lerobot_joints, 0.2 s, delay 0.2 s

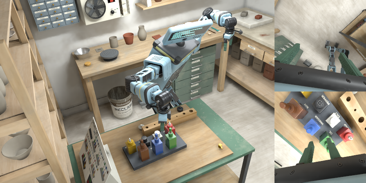R joints 30 103 5 77 99 -103 137, 370 -673 225, -8 -3 -100, -51 86 1, 36. L joints 20 117 29 120 123 -92 40, 368 364 278, 0 0 -100, 0 -100 0, 110. Torso joints 389. Base. Camera 966 -1540 1238, -54 62 -58, 80 60 -10
{"right_j1.pos": 29.6, "right_j2.pos": 103.4, "right_j3.pos": 4.5, "right_j4.pos": 76.7, "right_j5.pos": 99.2, "right_j6.pos": -102.6, "right_j7.pos": 136.6, "right_grip.pos": 33, "left_j1.pos": 20.2, "left_j2.pos": 117.3, "left_j3.pos": 29.0, "left_j4.pos": 120.4, "left_j5.pos": 123.0, "left_j6.pos": -91.9, "left_j7.pos": 39.9, "left_grip.pos": 100, "t1.pos": 388.8, "forward.pos": 0.0, "left.pos": 0.0, "turn_left.pos": 0.0}

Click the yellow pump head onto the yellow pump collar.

{"right_j1.pos": 25.1, "right_j2.pos": 106.2, "right_j3.pos": 5.7, "right_j4.pos": 77.0, "right_j5.pos": 102.2, "right_j6.pos": -99.8, "right_j7.pos": 133.9, "right_grip.pos": 33, "left_j1.pos": 20.2, "left_j2.pos": 117.2, "left_j3.pos": 29.0, "left_j4.pos": 120.4, "left_j5.pos": 123.0, "left_j6.pos": -91.9, "left_j7.pos": 39.9, "left_grip.pos": 100, "t1.pos": 388.9, "forward.pos": -0.1, "left.pos": 0.0, "turn_left.pos": 0.0}
